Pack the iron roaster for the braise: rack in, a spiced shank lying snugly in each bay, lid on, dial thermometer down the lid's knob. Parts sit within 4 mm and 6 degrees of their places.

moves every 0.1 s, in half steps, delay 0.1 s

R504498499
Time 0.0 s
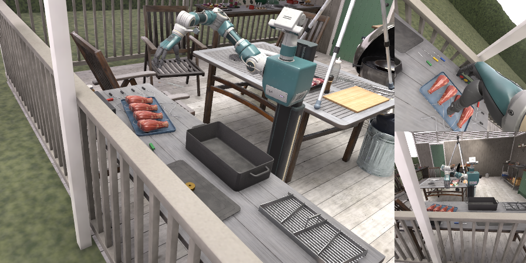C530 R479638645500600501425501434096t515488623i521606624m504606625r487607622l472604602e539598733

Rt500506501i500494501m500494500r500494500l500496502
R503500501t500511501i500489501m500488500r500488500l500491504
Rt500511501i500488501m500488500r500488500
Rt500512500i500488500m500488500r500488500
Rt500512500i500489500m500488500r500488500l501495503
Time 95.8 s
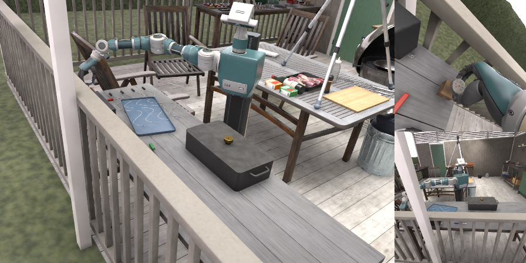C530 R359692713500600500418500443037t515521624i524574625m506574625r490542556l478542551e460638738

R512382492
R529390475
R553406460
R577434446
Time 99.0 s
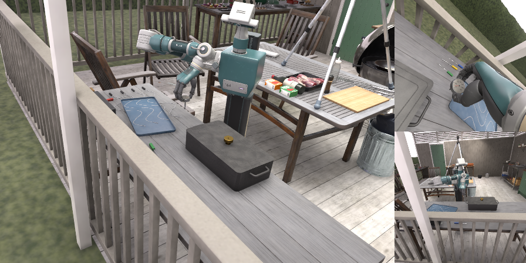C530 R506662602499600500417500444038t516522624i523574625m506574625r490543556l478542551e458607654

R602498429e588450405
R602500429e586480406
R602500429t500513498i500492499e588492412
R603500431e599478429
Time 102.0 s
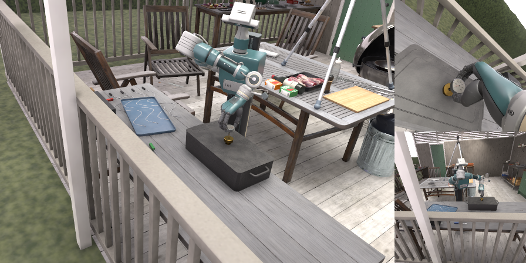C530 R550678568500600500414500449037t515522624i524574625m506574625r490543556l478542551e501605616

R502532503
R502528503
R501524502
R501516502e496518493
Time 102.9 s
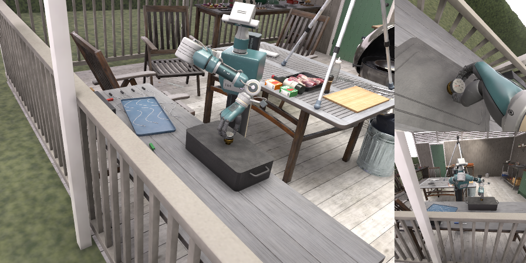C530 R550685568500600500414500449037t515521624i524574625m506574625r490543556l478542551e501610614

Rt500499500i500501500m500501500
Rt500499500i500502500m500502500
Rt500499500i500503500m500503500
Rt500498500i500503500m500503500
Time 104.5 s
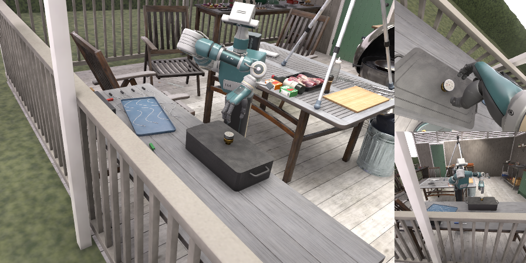C530 R557662573500600500414501449065t515507624i524587625m507588625r490541565l479540558e506599617

R533486521
Rl501500501
R502498503
hold
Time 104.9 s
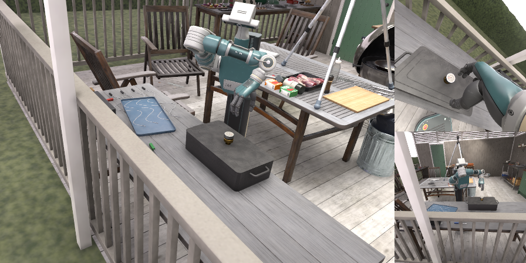C530 R563660576500600500414500449070t515505624i524589625m507590625r490540566l479539560e509598617

hold
hold
hold
hold
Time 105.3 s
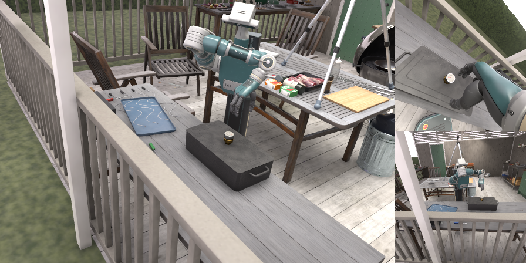C530 R563659576500600501414501449070t515505624i524589625m507590625r490540566l479539560e509598617

hold
hold
hold
hold
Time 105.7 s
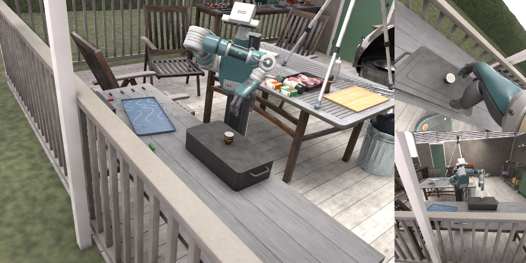C530 R563659576500600500414501449070t515505624i524589625m507590625r490540566l479539560e509598617

done
